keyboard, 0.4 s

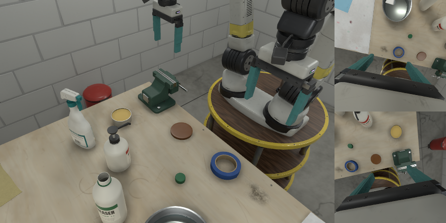R 3 428 861, 0 100 0, -62 0 79, 110. L 254 394 460, 0 100 0, -62 0 79, 110. Camera 791, 1 67 74, 100 -1 0

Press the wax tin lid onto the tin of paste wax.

R> d16 f70 s27
